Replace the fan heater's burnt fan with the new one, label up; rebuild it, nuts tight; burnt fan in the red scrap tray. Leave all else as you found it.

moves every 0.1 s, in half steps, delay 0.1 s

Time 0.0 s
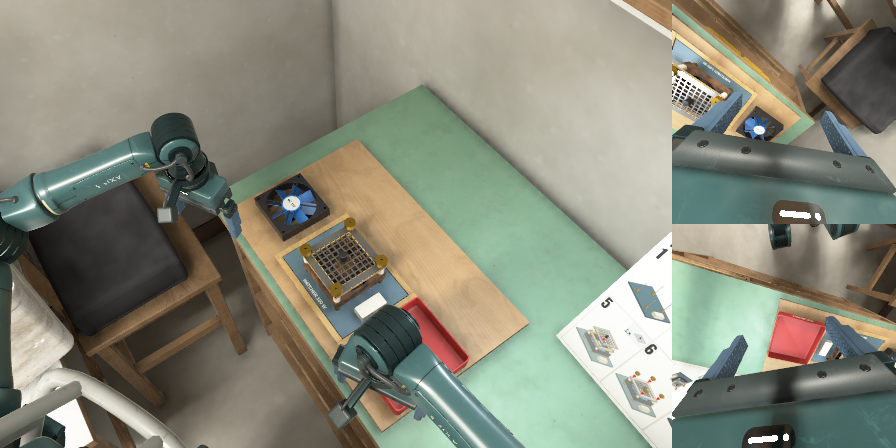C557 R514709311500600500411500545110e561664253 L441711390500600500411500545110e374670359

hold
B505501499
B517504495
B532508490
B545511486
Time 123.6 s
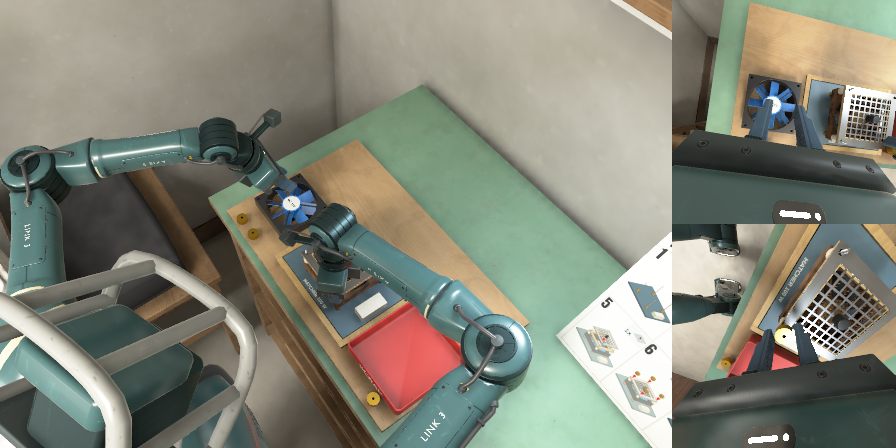C557 R498740368500600500547500589029e550676315 L473728424542587526552500415031e377681393

R500500500500622500500
R500500500499622497500
R500500500499622497500
R500500500500622500500
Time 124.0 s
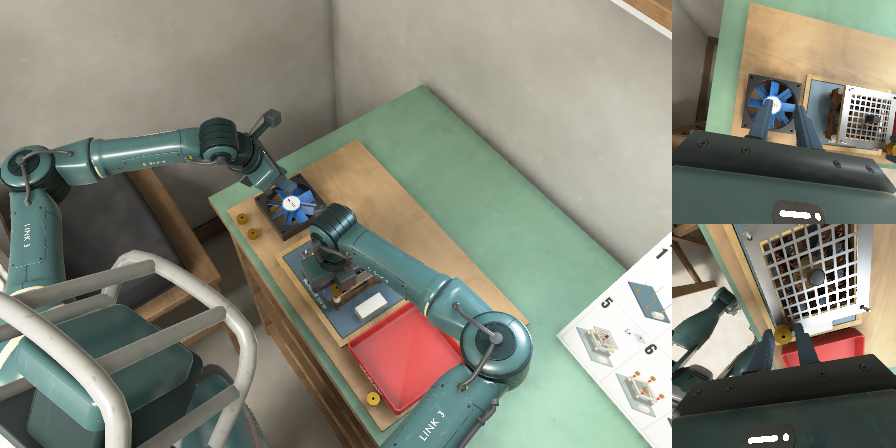C557 R498740368501600500596499529029e550675315 L473728424542587526552500415031e377681393

R500500500500620500500e496482500
R500500500500620500500
R499498502501620498500
R500498500500612500500
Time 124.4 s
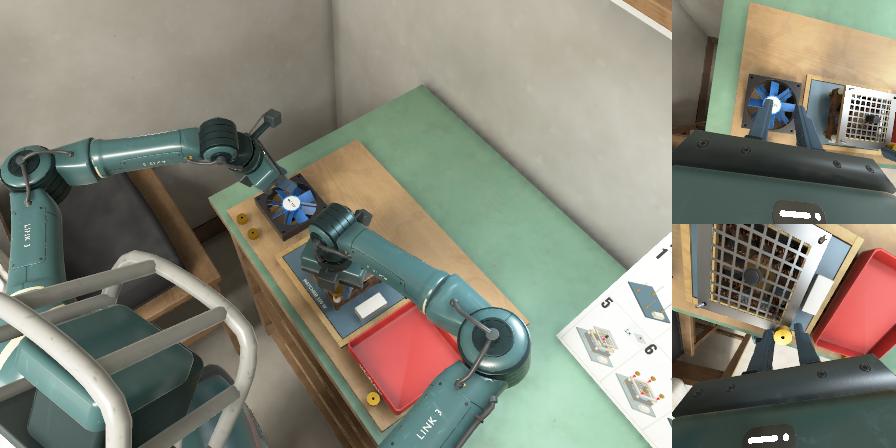C557 R498740368500600500582500443029e549671315 L473728424542587526552500415031e377681393

R500500500500596500489
R500500500500558500500
hold
R500500500500504500500
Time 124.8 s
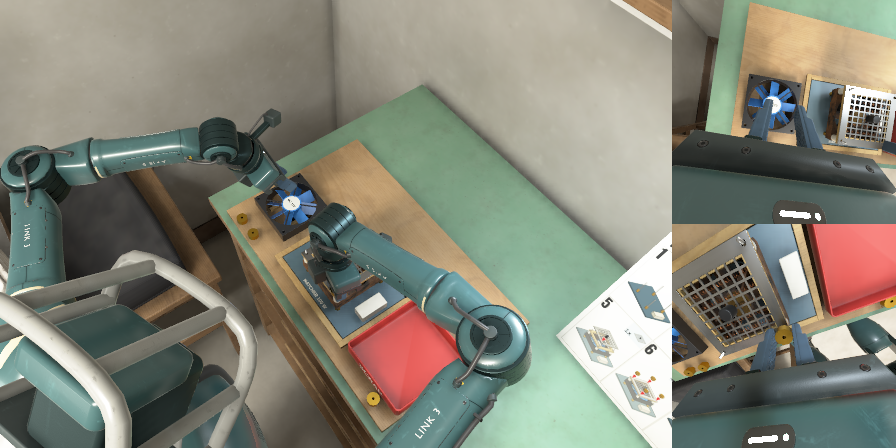C557 R498740368500600500539500408023e549670315 L473728424542587526552500415031e377681393

hold
hold
R500500500500462500500
R501500498500424500500
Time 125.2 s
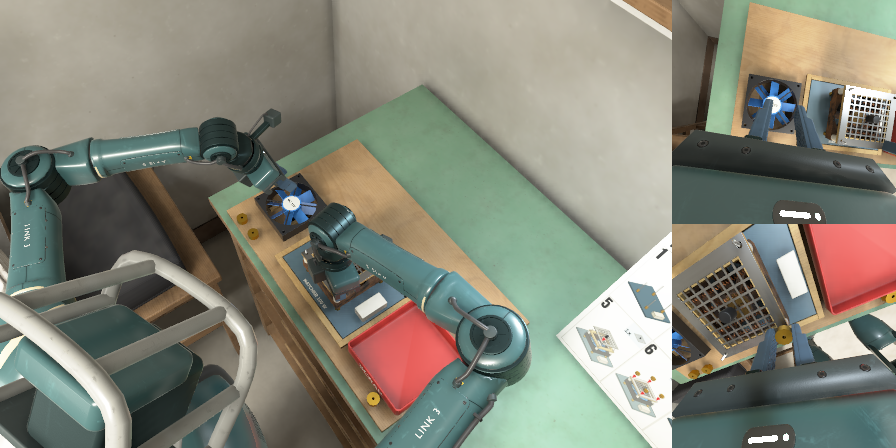C557 R498740368500600500541500409022e549671315 L473728424542587526552500415031e377681393

R501500498500398500500
R501500498500386500500
R501500498500380500500
R501500498500378500500
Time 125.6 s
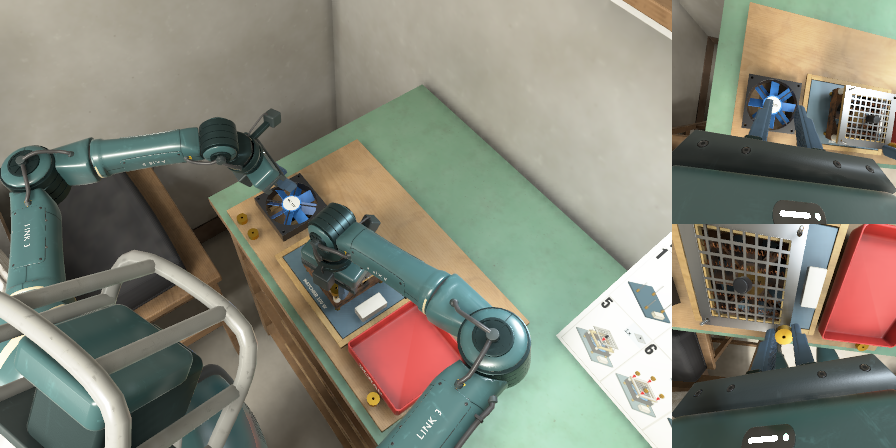C557 R498740368500600500597500474022e550674315 L473728424542587526552500415031e377681393

R501500498500378500500e503508499
R503500499500380500500
R503500499500380500500
R503500499500378500500
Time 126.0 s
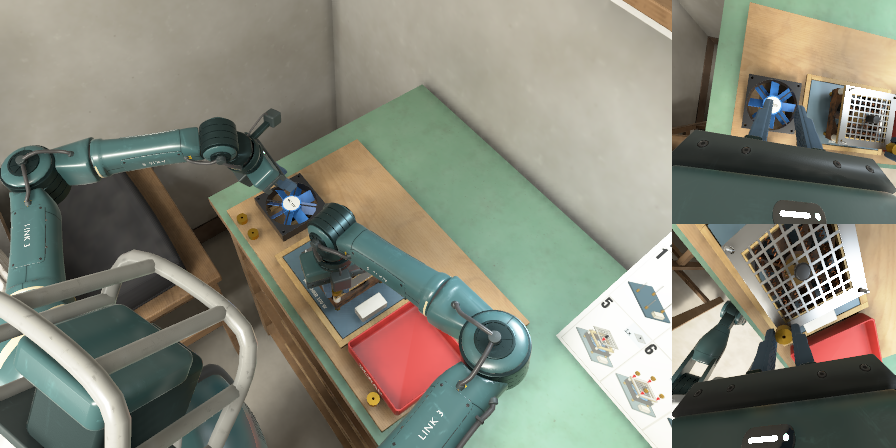C557 R498740368500600500581500559022e550676315 L473728424542587526552500415031e377681393

R503500499500378500500
R503500499500378500500e499504502
R503500499500378500500
R503500499500380500500
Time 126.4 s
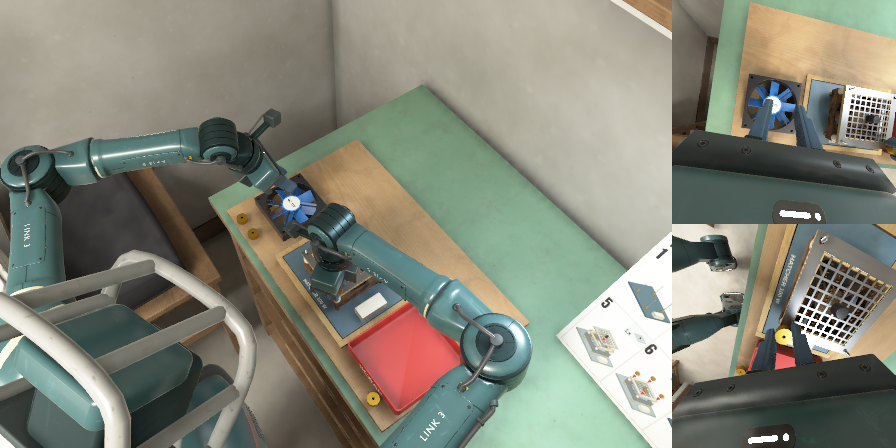C557 R498740368500600500514500599022e550677315 L473728424542587526552500415031e377681393

R503500499500380500500
R503500499500378500500
R503500499499378502500
R503500499498378499500
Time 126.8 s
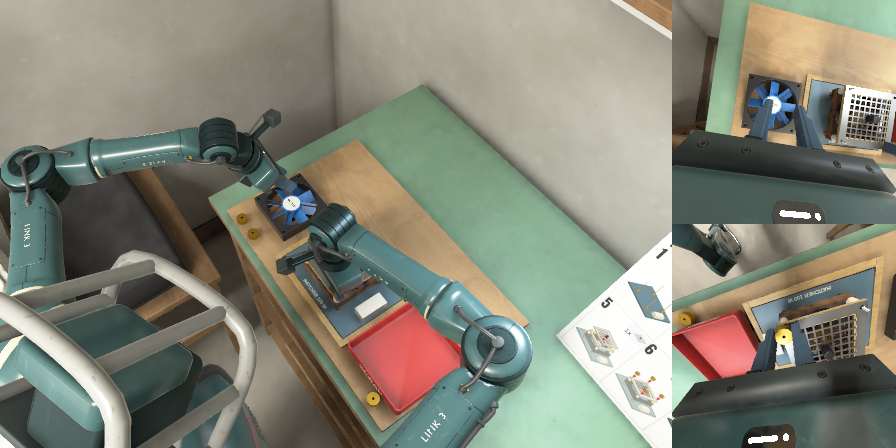C557 R498740368500600501432500573022e551680315 L473728424542587526552500415031e377681393

R503500499500380500500e500500500
R503500499500382500500
R503500499500388500500
R501500498500402500500
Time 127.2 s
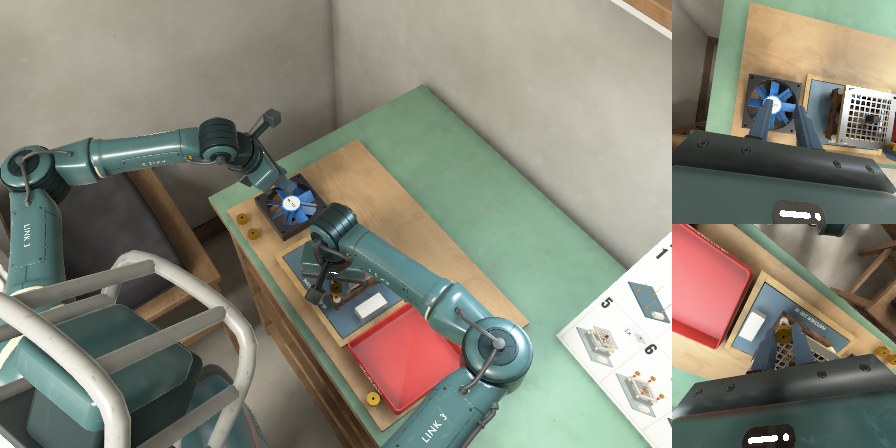C557 R498740368500600500400500494022e551681315 L473728424542587526552500415031e377681393

R501498498501442498500
R503496499499480497500
R502494501
hold
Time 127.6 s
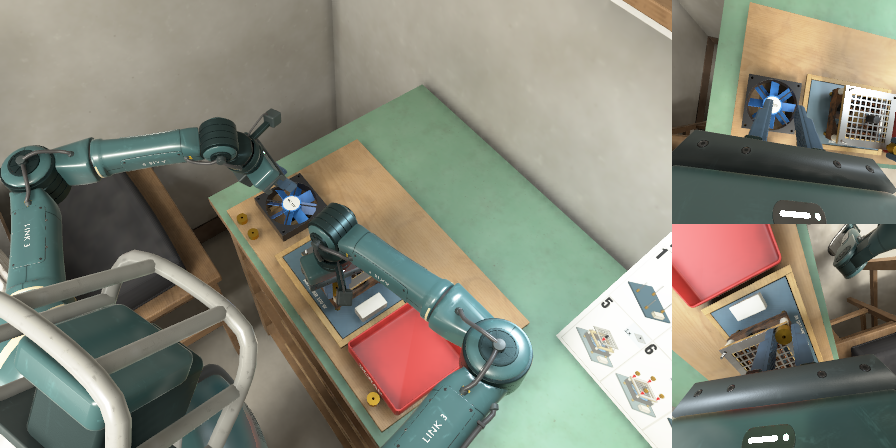C557 R498739368500600500409500459022e551681315 L473728424542587526552500415031e377681393

R500496500
hold
R501498498500500500500
hold
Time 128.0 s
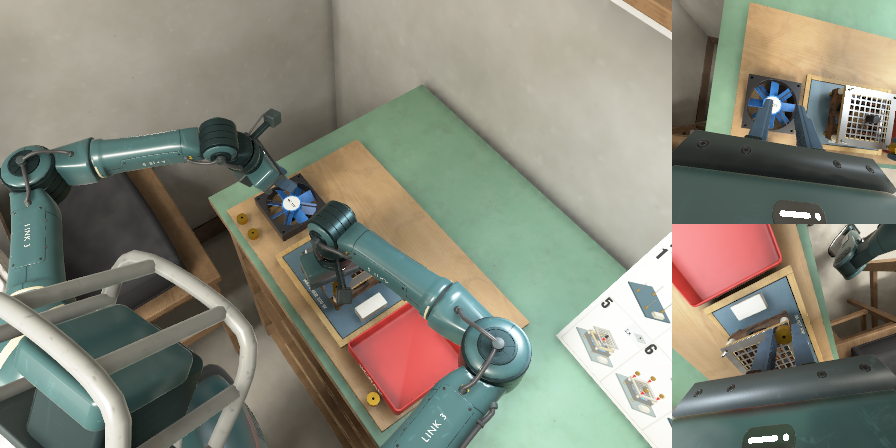C557 R498739368501600500409500459022e551680315 L473728424542587526552500415031e377681393

hold
R500484500 L511500486
R502468497502504501500 L526502469503498499500
R503458483502518501500 L546502443
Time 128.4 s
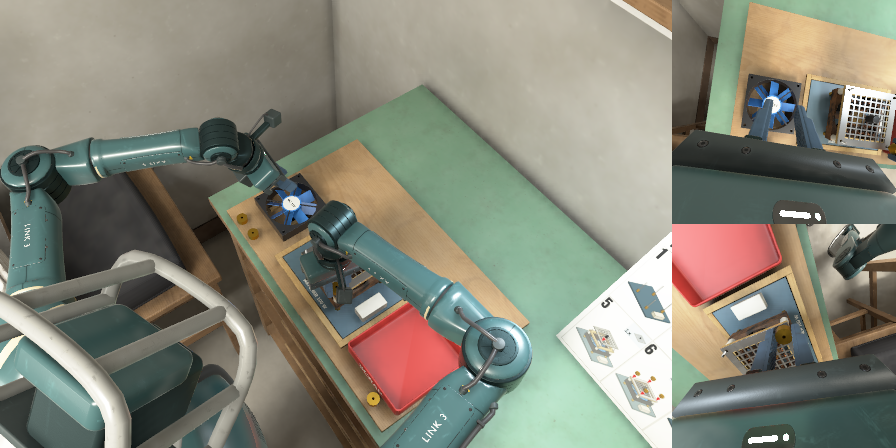C557 R498736368500600500408500460022e551679315 L476728421542587527553500415031e379681394

R507462465499538502500 L561504422500498500500
R514478441499564502500 L570504407500496500500
R519494421500586500500e542482446 L572506403500496500500
R521502410498600499500e540480440 L572506403500496500500
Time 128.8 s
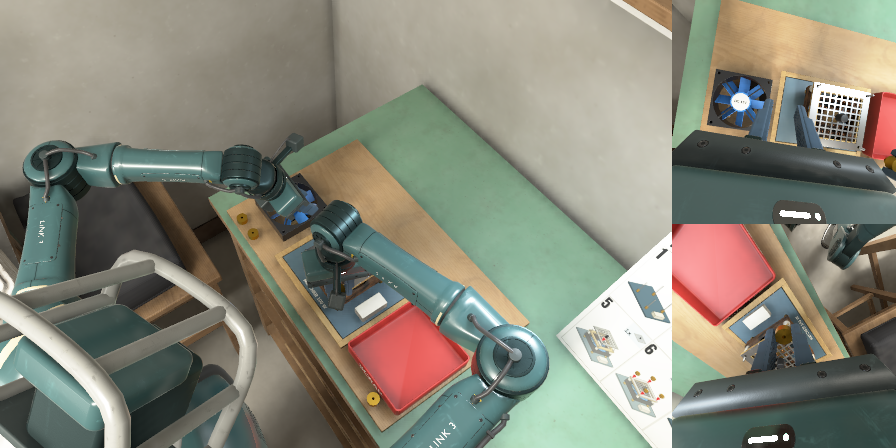C557 R500731358499600501400499494022e558675306 L488729406542586528555501416031e393680396

R520506407497604501500 L567504412
R520516407497602501500 L551504435500498500500
R521528415498594499500 L532502458
R514552438498570499500 L514502480
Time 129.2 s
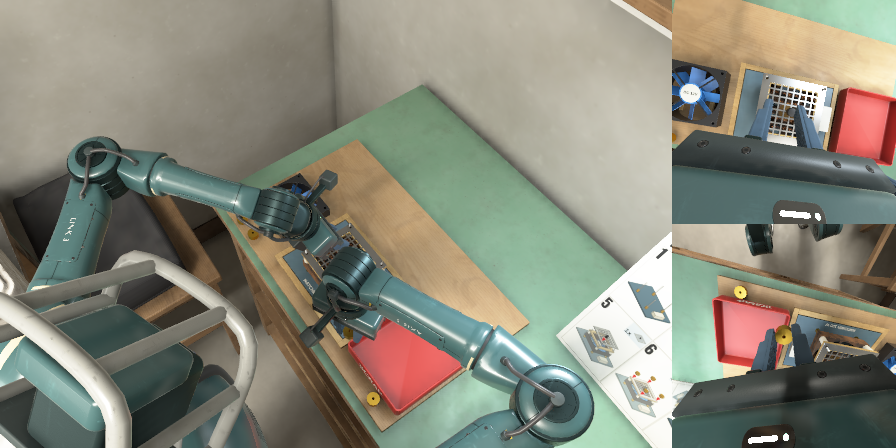C557 R505733339500600500423499564022e566674293 L500730389541586529556501417031e407680395

R508574463500544500500
R503586483500520500500
R501588494500506500500e501540505
R500576500
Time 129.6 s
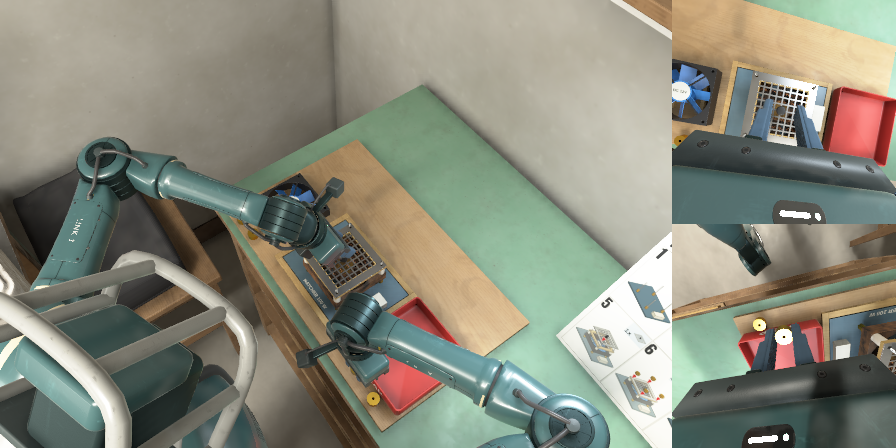C557 R506751331500600500444500583022e568683291 L501730388541586529556501417031e408680395

R500558500
R500536500
R502520501
R502508501
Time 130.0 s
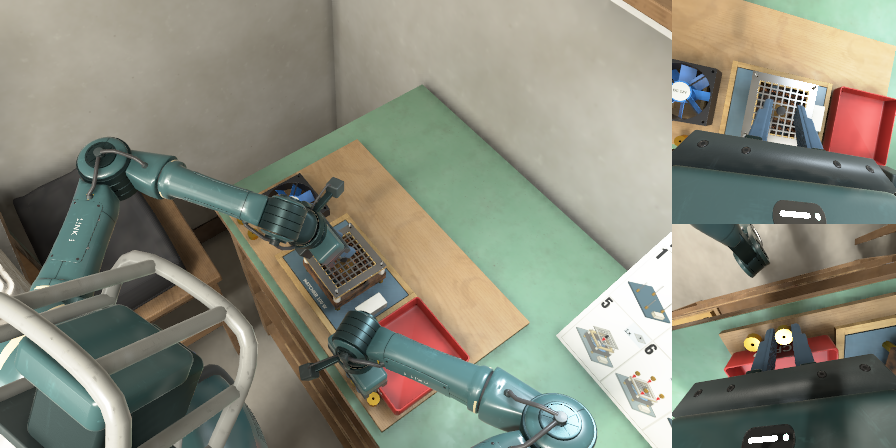C557 R506760331499600500444499583022e568687291 L501730388541586529556501417031e408680395

hold
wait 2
R500500500
hold
hold
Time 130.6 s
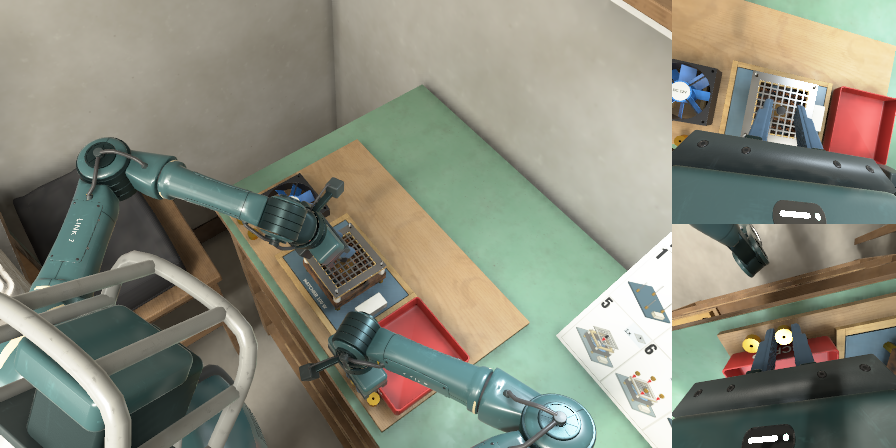C557 R506760331500600500444499583022e568687291 L501730388541586529556501417031e408680395

hold
R500500500500500500510 L500510500
L500524500498498499500
L500538500
L501544503
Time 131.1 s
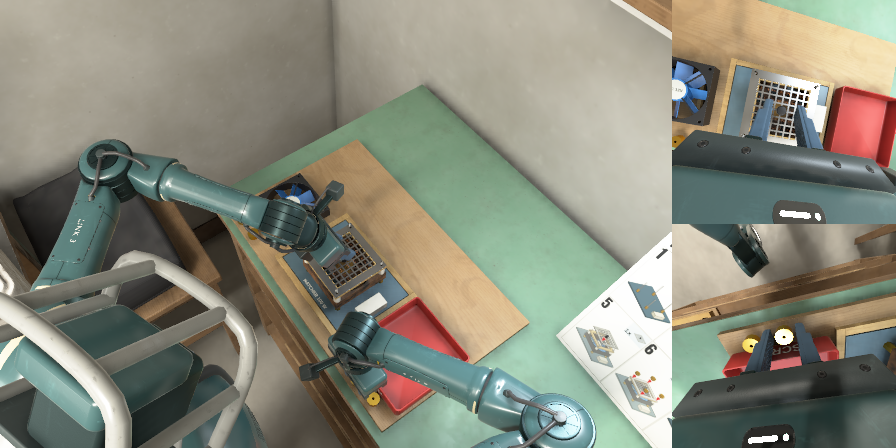C557 R506760331500600500444499583032e567687291 L501736388541586529557500418031e408682396

L500538500
L500524500
L500512500
L500504500
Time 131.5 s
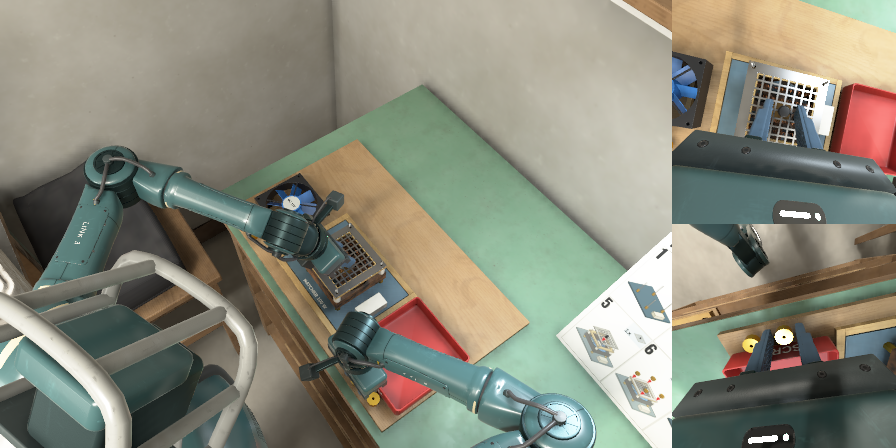C557 R506760331500600500444499583032e567687291 L501740388541586529557500418031e408686396

hold
L500500500499500502469
hold
L500498500500500500500
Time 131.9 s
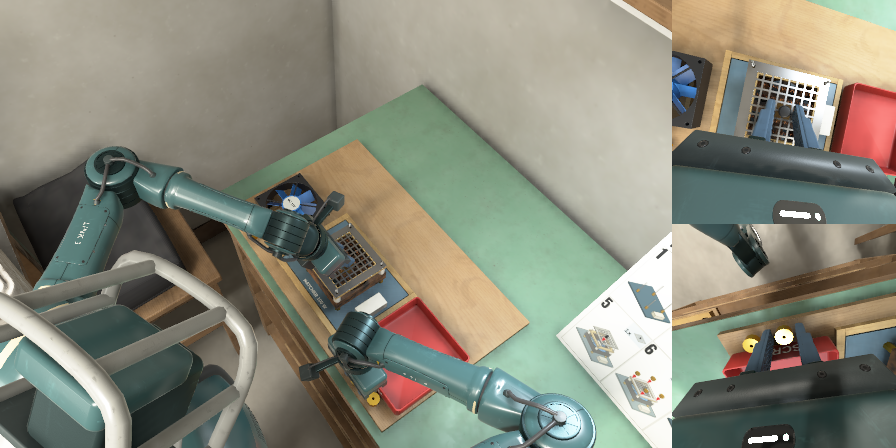C557 R506760331500600500444499583032e568687291 L501740388541587528557500418017e408686396

hold
hold
hold
L500494500
L500486500
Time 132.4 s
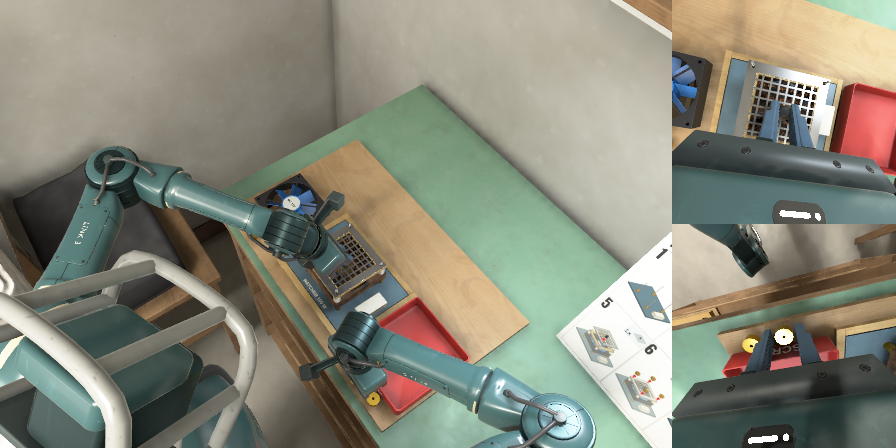C557 R506760331500600500444499583032e568687291 L501740388541587528557500418015e408685396

L500474500
L500468500
L500468500
L500474500
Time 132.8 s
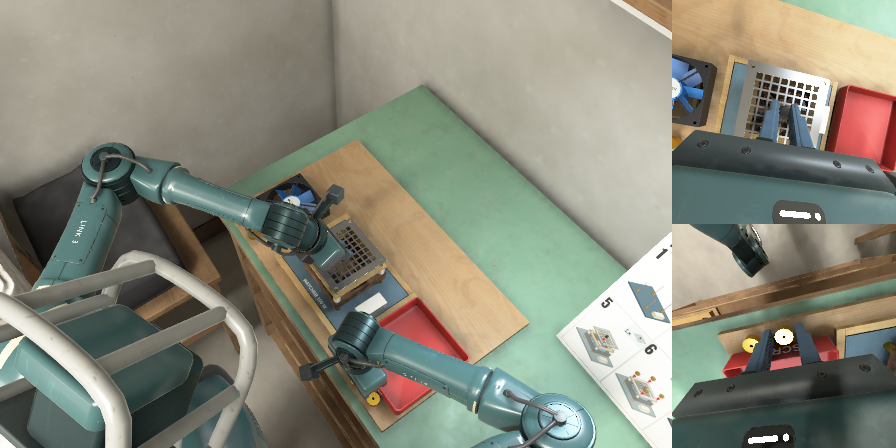C557 R506760331500600500444499583032e568687291 L501734388541587528557500418015e408683396

L500486500
hold
hold
R500488500 L505498515
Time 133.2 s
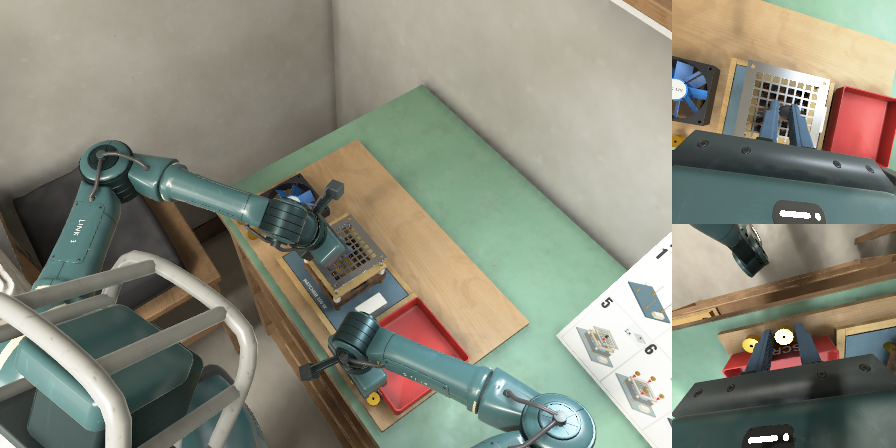C557 R506760331500600500444499583032e568687291 L501732388541587528557500418015e408682396

R500470500498500499500 L511498532502500501500
R500438500 L518498560e505494499
R498412503500506500500 L527498584
R499404513498526503500 L530496602
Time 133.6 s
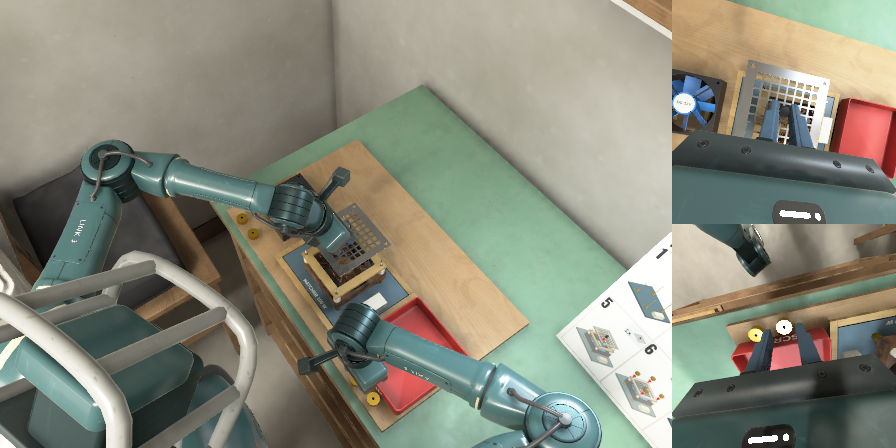C557 R506747332500600500445500584032e568681290 L505732400540587529557501418015e409682395

R498416522496548507492 L531496607
R498444534496570511500e498474499 L534496611501500498500
R499472541498586515500e498486499 L535498609
R498492546500592516500e501498498 L533512601
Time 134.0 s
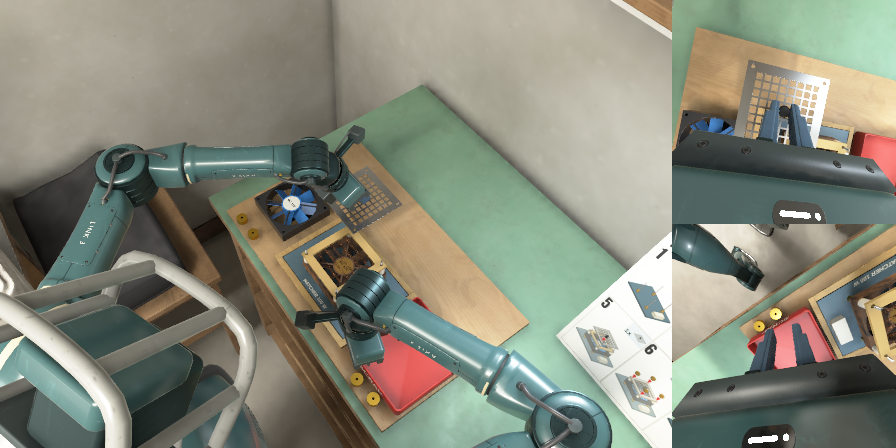C557 R506735339492600500490500600024e567675290 L512732423541587528557500418015e417684394

R499498548501594517500e501504498 L527532588
R500500551505594515500e501502498 L519556562
R501500552508594514500 L512572535
R501498552509594512500 L505582515
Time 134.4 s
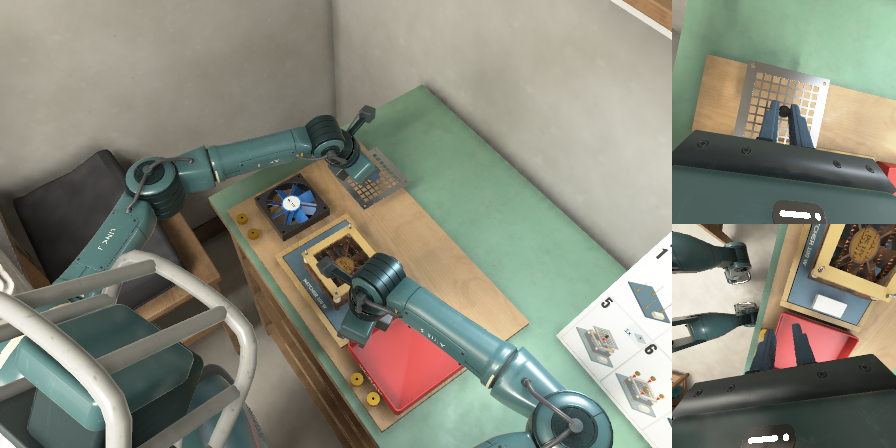C557 R506734351484598513563500577024e567676290 L517745438541587528557500418015e426691391

R504498551512594512500 L500582504
R506498552514594508500 L500568500
R507498551516594505500 L501550498
R510498550517594503500e479484534 L501530498
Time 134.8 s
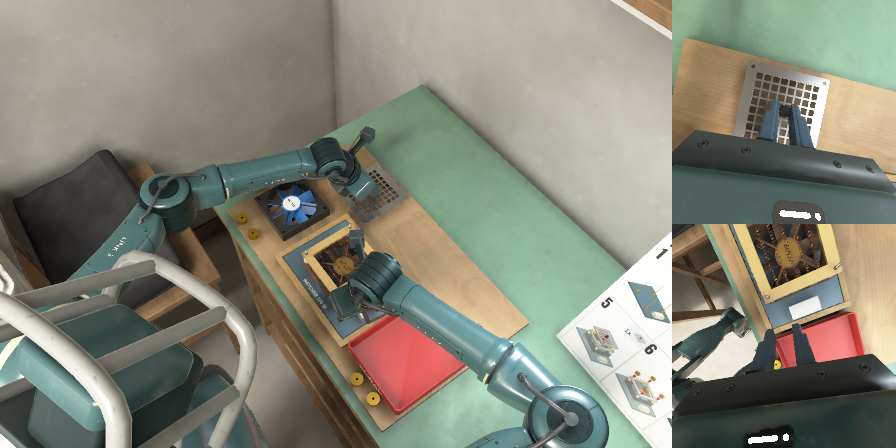C557 R507734361492595530596500527024e566675293 L517757438541587529557500418015e428698390

R511498548516596500500 L498518499
R511496548515596498500
R510498546516594496500
R512498542516594493500
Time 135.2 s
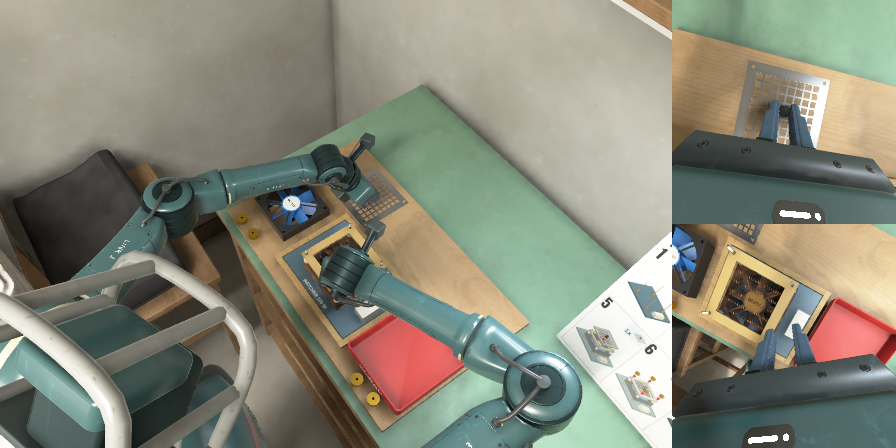C557 R509734371517591538591500459024e558672305 L517759438541587529557500418015e428699389

R512498538512590491500
R509498528510568492500
R504498516506546494500e462496536
R503500507502524497500e477492519
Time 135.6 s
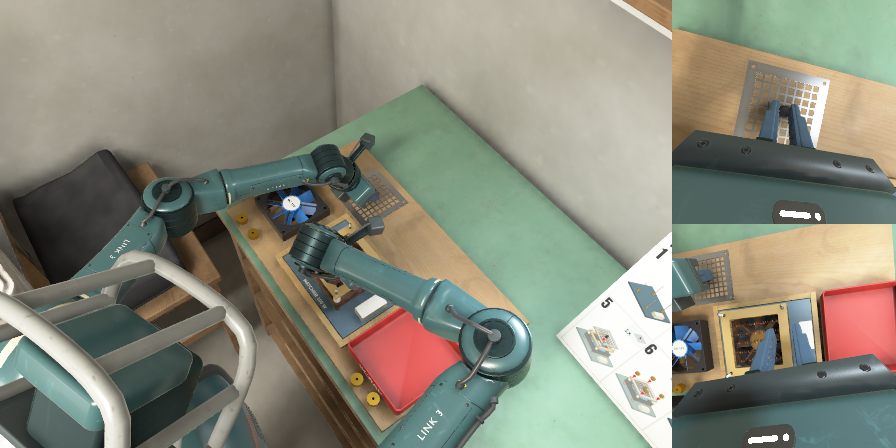C557 R512733377540587529559500419024e548672316 L517759438541587529557500418015e428699389

R501500503
hold
hold
hold
R499514502 L500502500500500500517
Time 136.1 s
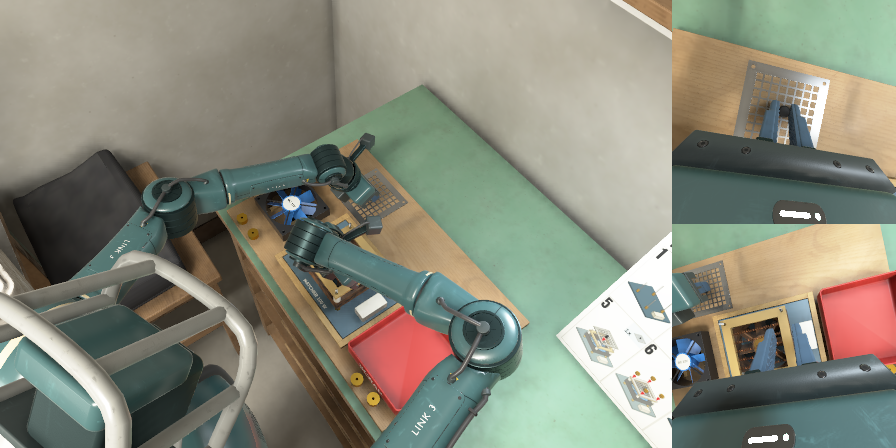C557 R512733378542587528556500417024e547671317 L517759438541587529557500418015e428699389

R499528502502498501500
R499538502
R500538500500498500500
R497530501
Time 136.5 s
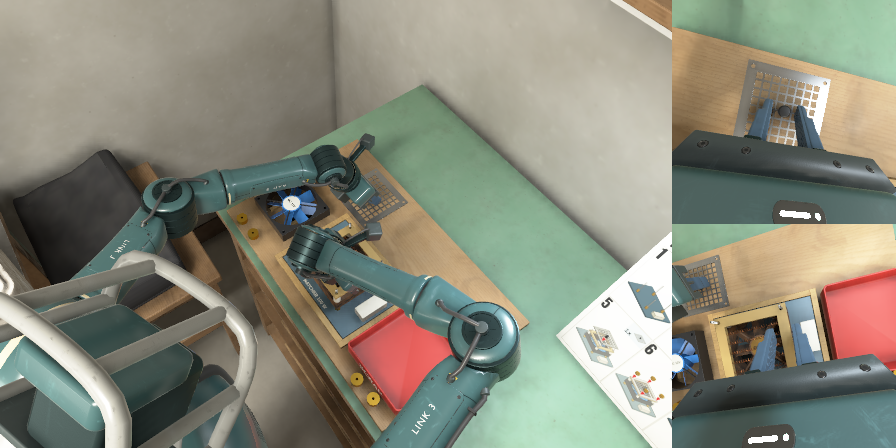C557 R511741378541587529557500418024e547675318 L516760438541587529557500418032e428699389

R499518502
R500508500
hold
R501500498500500500476
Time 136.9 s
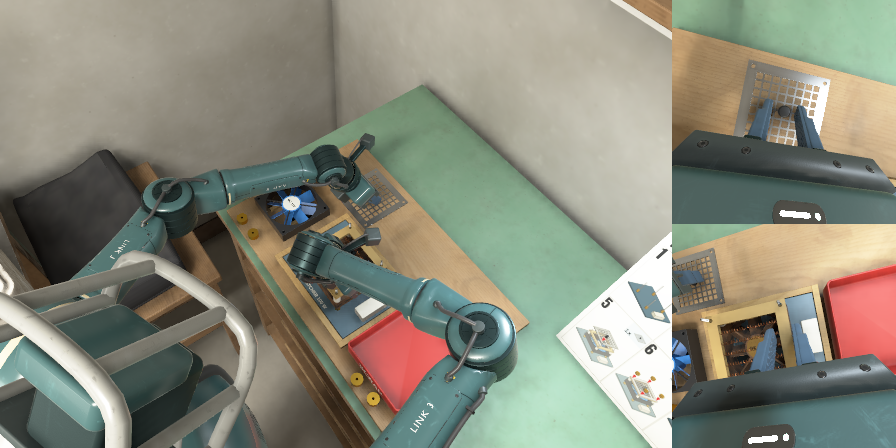C557 R511743378541587529557500418024e547676318 L516760438541587529557500418032e428699389

hold
hold
hold
hold
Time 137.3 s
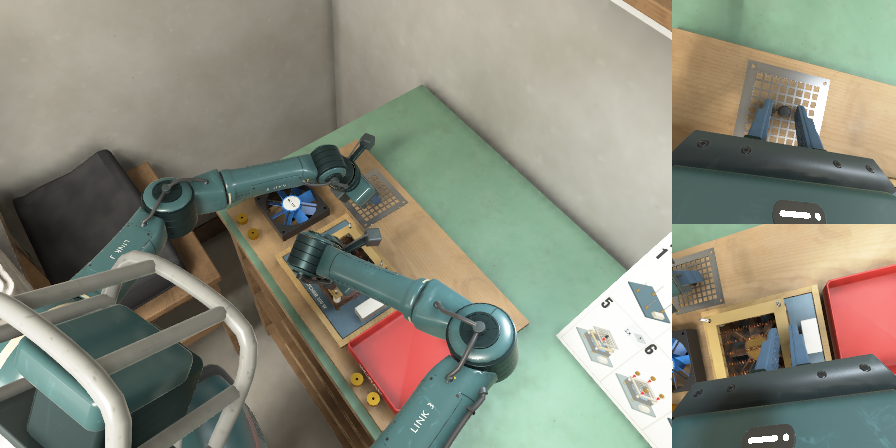C557 R511743378541587529557500418015e547676318 L517760438541587529557500418032e428699389

hold
R500494500
R500484500
R500470500
R500462500
R497462501
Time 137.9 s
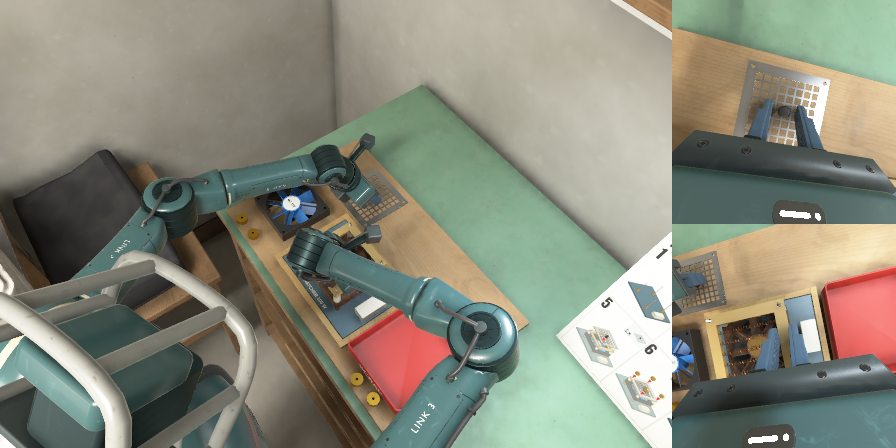C557 R511737378541587529557500418015e547674317 L517760438541587529557500418032e428699389

R498470499
R500484500
hold
hold
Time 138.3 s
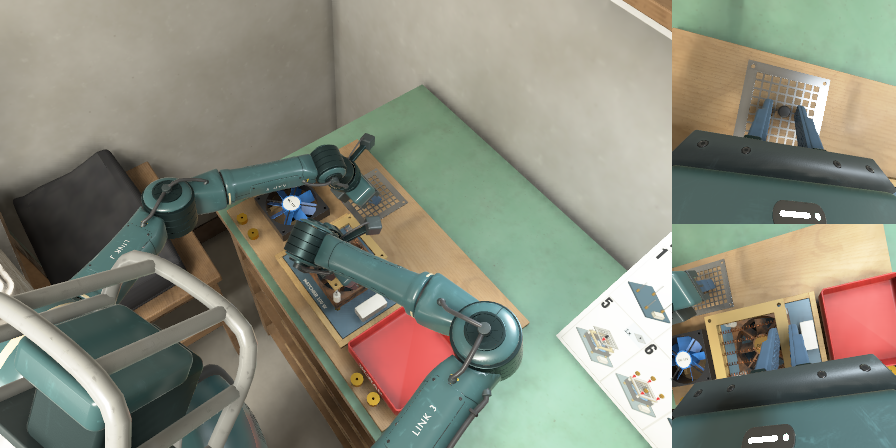C557 R511733378541587529557500418015e547672317 L517760438541587529557500418032e428699389

hold
R514498499 L500486500
R534498497 L500468500
R564498494 L500438500
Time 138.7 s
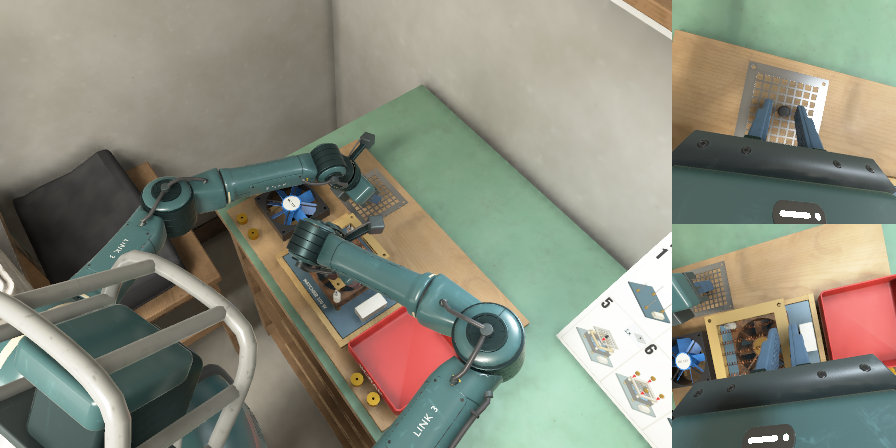C557 R515733378541587529557500418015e549672315 L517756438541586529557500418032e427698390

R588498492 L498416496499500502500
R607498492 L490404485497500505500
R615498492e548498435 L477412468494500510494
R616498490 L458440442489500514500
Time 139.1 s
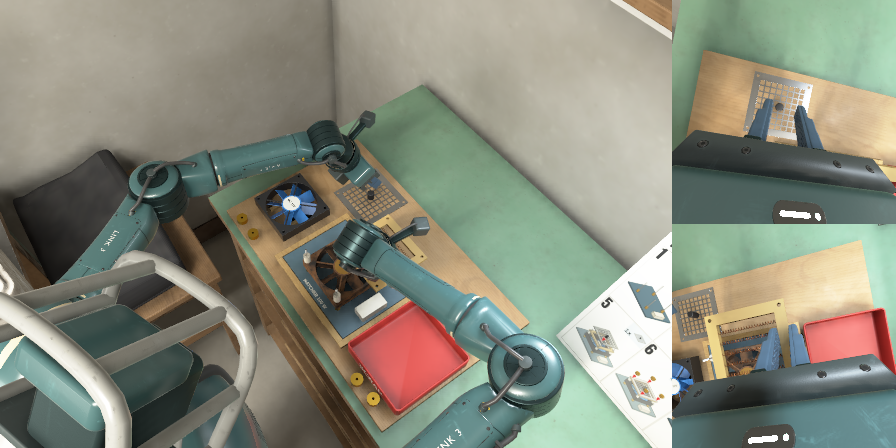C557 R536733376541587529557500418015e560672303 L514738434538588527557501418028e424688392

R613498491 L441470420485500521500
R606514491500502500500 L430492407482500526500
R593532493 L429500401481500528500
R563556496 L429504401479500527500
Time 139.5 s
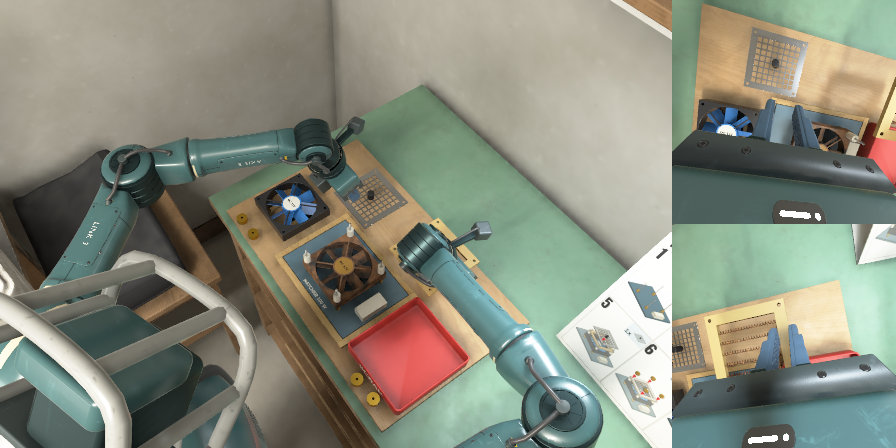C557 R558736374541587528557500418015e567675292 L501733416523596517557501418026e415682394

R536572498501500498500 L427504403479502527500e472484504
R514582499e500532507 L430504407482502526500
R503580499e496530514 L436502415484500523500
R498568499 L454504437487500518500
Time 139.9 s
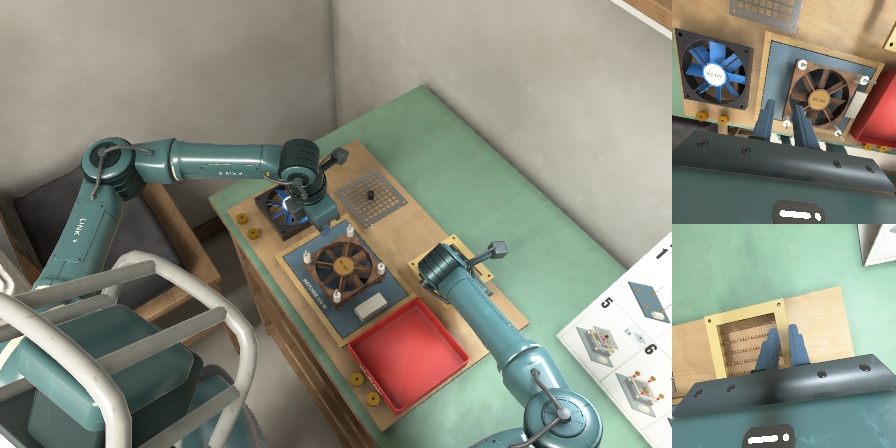C557 R563752374541587528557500418015e567682292 L486734396505600504556501417026e409679395

R500550500 L471502462490500513500
R500530500 L487502478
R498518499
hold
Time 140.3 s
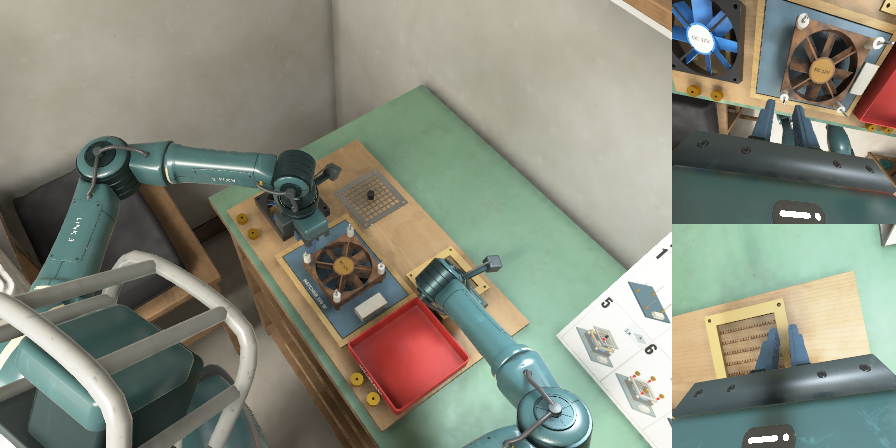C557 R563760374541587529557500418015e567686293 L482734391500600500556500417026e408679395

hold
R500506500
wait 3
R500500500
hold
hold
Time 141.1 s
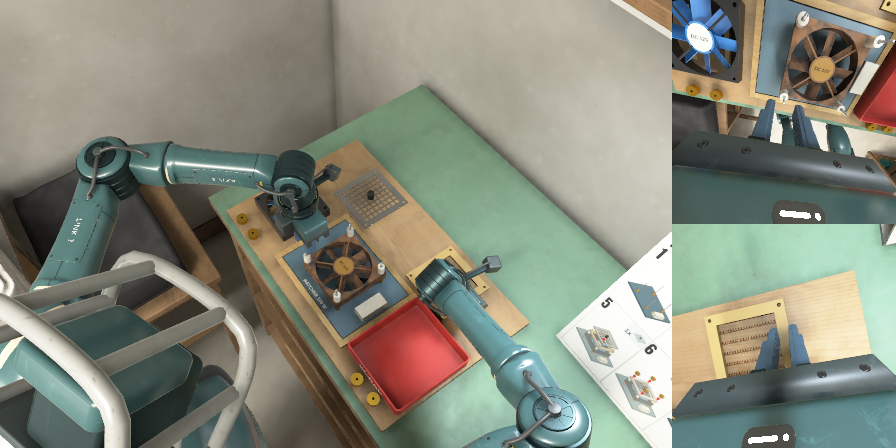C557 R563760374541587529557500418015e567686293 L482734391500600500556500417026e408679395

hold
R500502500500500500510 L498514499
R500502500500500500509 L498532499
L498550499
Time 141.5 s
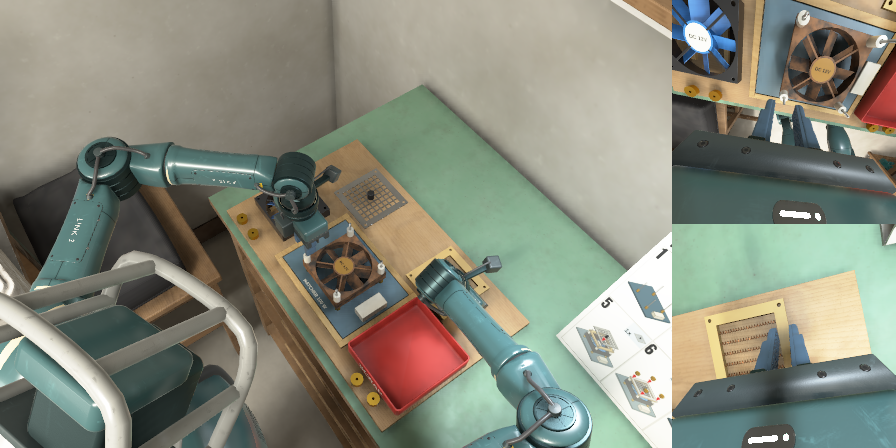C557 R563760374541586529557500418024e567686293 L482737391500600500556500417026e408681395

L500560500
L498550499
L500532500
L500514500
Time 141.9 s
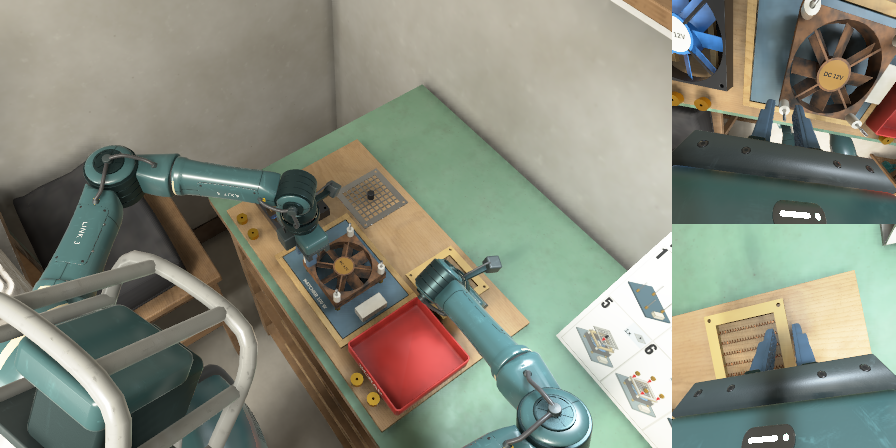C557 R563760374541586529557500418024e567686293 L482748391500600500556500417026e408686396

hold
hold
L500500500500498500474
hold
hold
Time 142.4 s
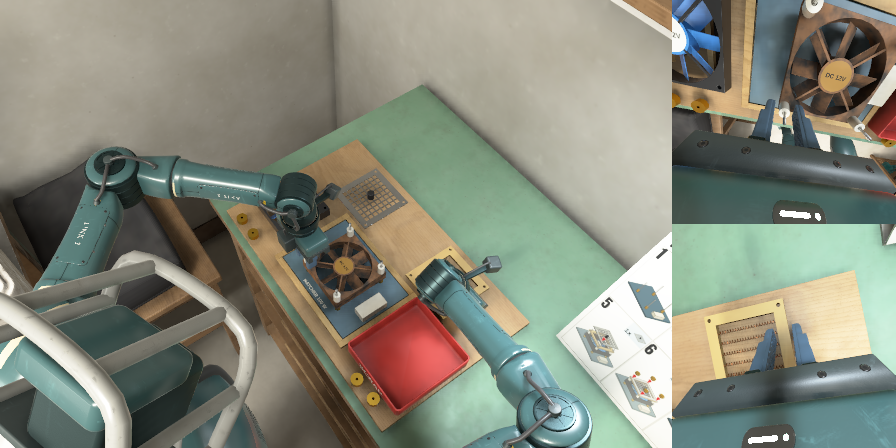C557 R563760374541586529557500418024e567686293 L482748391500600500557500418019e408686396

hold
hold
hold
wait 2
R500486500 L500482500
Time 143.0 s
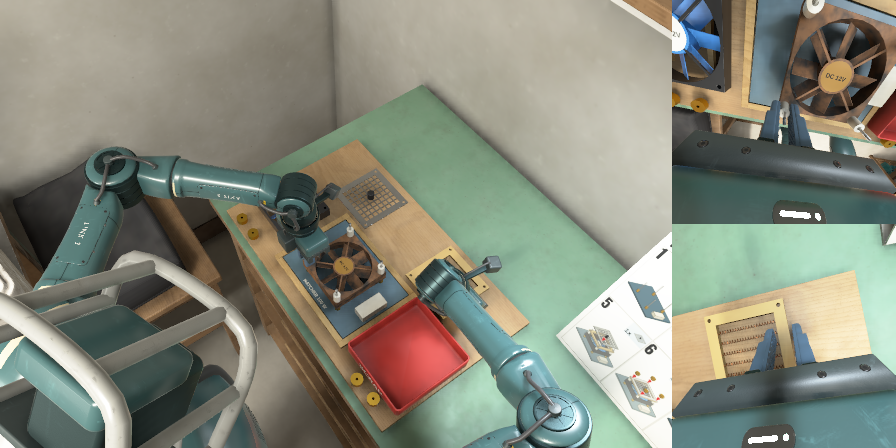C557 R563760374541587529557500418024e567686293 L482747390500600500557500418013e408686396

R498466499 L500460500
R499430502 L499434502
R495402501497500501500 L491420504
R472398500494500506500 L466438517
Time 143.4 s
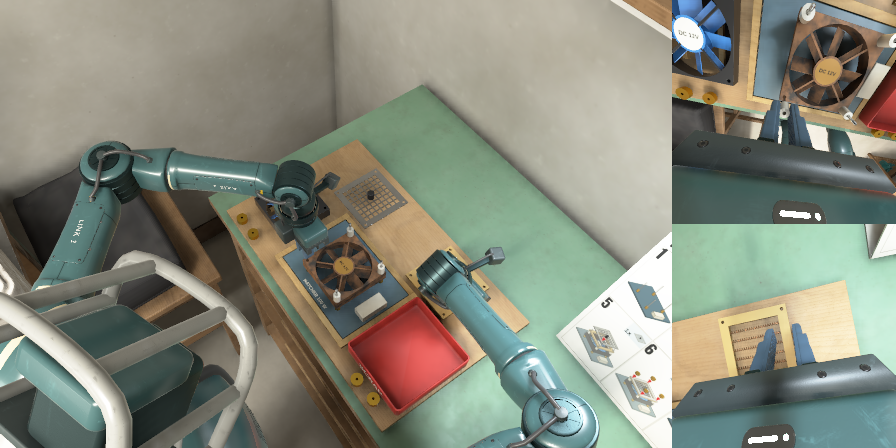C557 R562744374541587528557500418024e567680291 L481733391500600500557500418013e407680396

R445412495493500512503e489454510 L438470533
R408446494490500517500e483464525 L414500546500502500500
R384476491485500521500 L406520551
R372496491481500524500 L422550542
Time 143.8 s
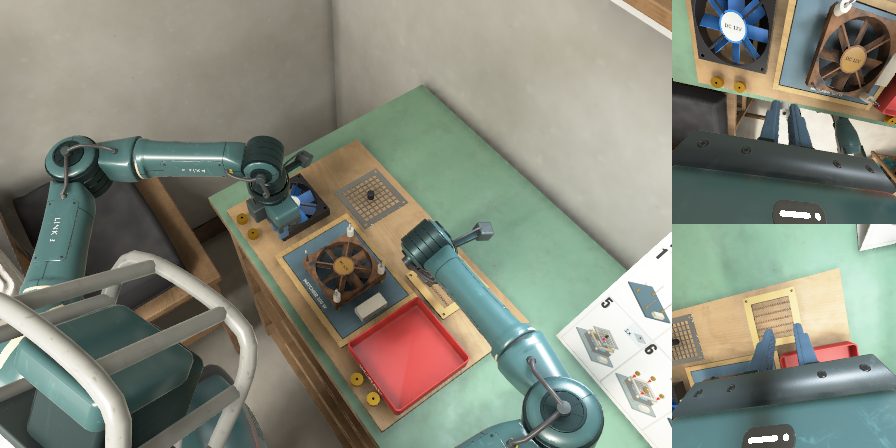C557 R545734372531593521557500418027e564673296 L465733399500600500556500417013e390680396

R369502489483500525500 L449572528
R369504489483500525500 L476586513
R372502489482500526500 L491588507
R375500491483500525500 L497580501e500526500
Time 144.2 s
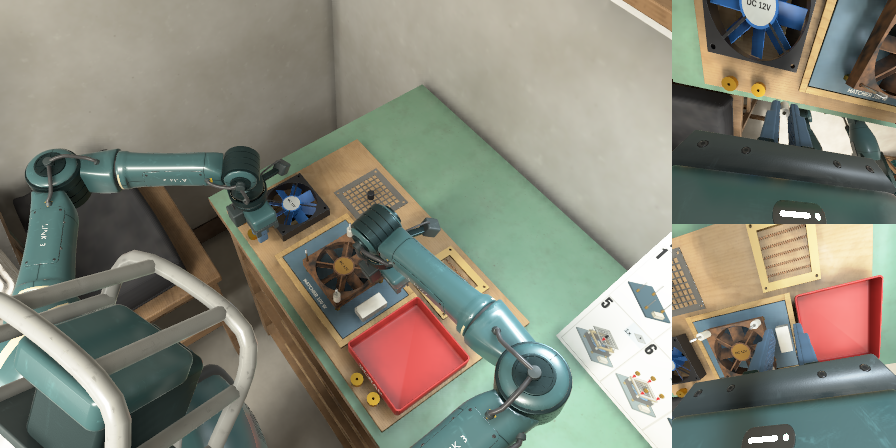C557 R517734370513599509557499418027e557674307 L458750403500600500556500417013e384688395

R384500491486500524500 L500562500
R412500492490500517500 L500540500
R448502494493502512500 L500522500
R476500497 L502508501
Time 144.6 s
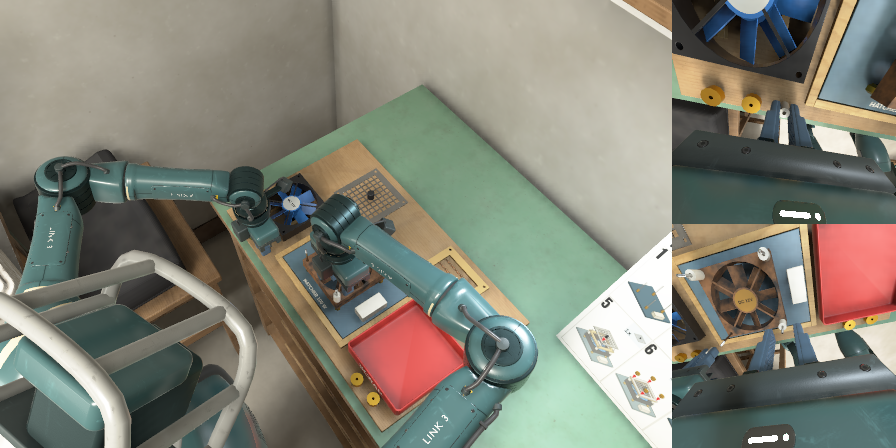C557 R498734368501600500556500417027e551676315 L458760403500600500556500417013e385691395

R493500500499500502500
hold
R502500501 L500502500
hold
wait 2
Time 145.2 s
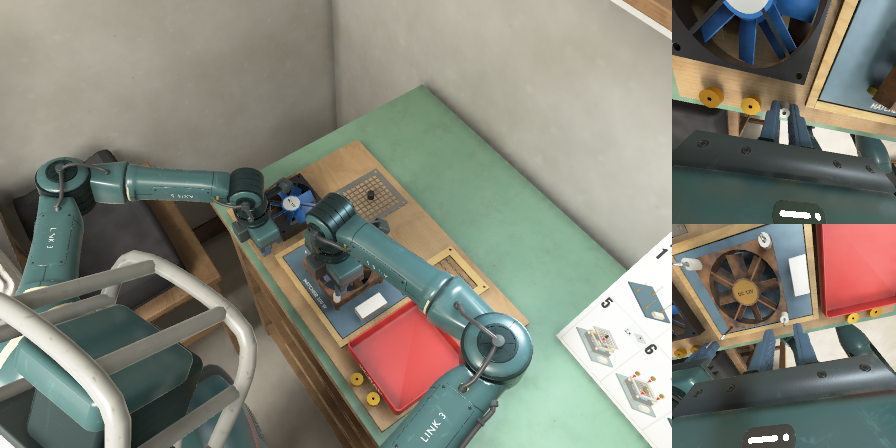C557 R497734368500600500556500417027e550676315 L458760403500600500556500417013e385691395

R500514500 L500502500500500500513
R503530499
R503550499e502518501
R503558499
